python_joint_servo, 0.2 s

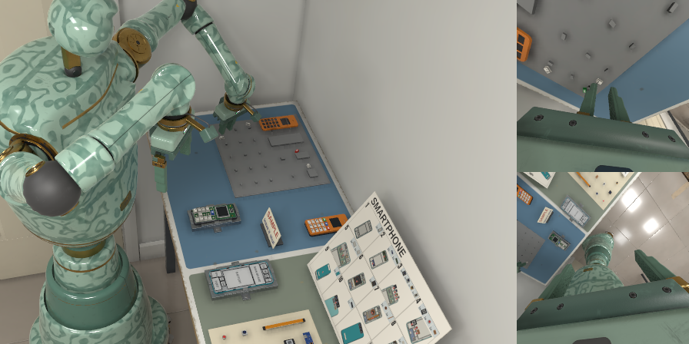R joints 138 36 -95 108 -92 123 -149, 347 -138 510, 0 0 -100, 0 -100 0, 110. L joints 54 91 -91 108 96 -76 16, 235 518 65, -22 11 -97, -47 -88 1, 22. Torso joints 392. Base. Camera 761 -1052 1465, -18 70 -69, 95 31 7
right.servo_j([2.408, 0.628, -1.655, 1.883, -1.614, 2.144, -2.601])
right.gripper.move(0.110)
left.servo_j([0.938, 1.584, -1.582, 1.886, 1.670, -1.331, 0.287])
left.gripper.move(0.022)
torso.move(0.392)
base.move(0.000, 0.000, 0.000)

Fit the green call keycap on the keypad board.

right.servo_j([2.408, 0.628, -1.656, 1.882, -1.615, 2.144, -2.602])
left.servo_j([0.911, 1.608, -1.591, 1.786, 1.716, -1.301, 0.217])
